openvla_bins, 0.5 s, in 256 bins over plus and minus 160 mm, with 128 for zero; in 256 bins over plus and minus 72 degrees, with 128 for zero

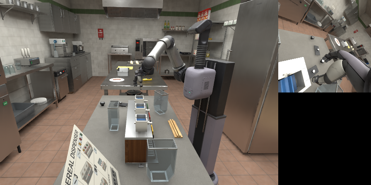R -6 -43 1053, -3 93 36, -50 -33 80, 58, tips 13 4 105, 20 74 105, 5 75 106, -8 34 55. Base. Camera 563, 2 -94 -33

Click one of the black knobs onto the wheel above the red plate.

110 106 177 129 75 110 183 128 128 128 128 128 128 128 128 128 128 128 128 128 128 128
